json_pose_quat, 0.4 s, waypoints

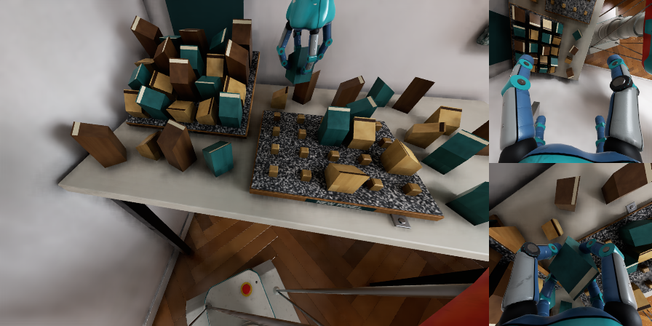R 484 -312 144, 13 -18 -98, -95 27 -18, 39, tips 0 -26 122, 26 0 122, 0 27 122, -26 0 122. L 449 14 515, 0 0 -100, -89 -45 0, 126, tips 0 73 123, 73 0 123, 0 -73 123, -73 0 123. Base. Head -23 50. Camera 148 -30 282, 59 -25 -77, -39 -92 0
{"right": {"position": [0.484, -0.312, 0.144], "rotation": [0.001, -0.596, 0.795, -0.112], "gripper": 0.039, "thumb": [0.000, -0.026, 0.122], "index": [0.026, 0.000, 0.122], "middle": [0.000, 0.027, 0.122], "ring": [-0.026, 0.000, 0.122]}, "left": {"position": [0.449, 0.014, 0.515], "rotation": [0.000, 0.852, -0.524, 0.000], "gripper": 0.126, "thumb": [0.000, 0.073, 0.123], "index": [0.073, 0.000, 0.123], "middle": [0.000, -0.073, 0.123], "ring": [-0.073, 0.000, 0.123]}, "base": [0.000, 0.000, 0.000], "head": [-0.397, 0.871]}

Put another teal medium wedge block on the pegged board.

{"right": {"position": [0.430, -0.308, 0.102], "rotation": [-0.024, -0.428, 0.898, -0.099], "gripper": 0.024, "thumb": [0.000, 0.002, 0.106], "index": [-0.012, 0.000, 0.096], "middle": [0.000, -0.012, 0.096], "ring": [0.012, 0.000, 0.096]}, "left": {"position": [0.448, 0.015, 0.515], "rotation": [0.000, 0.852, -0.523, 0.000]}, "head": [-0.396, 0.870]}
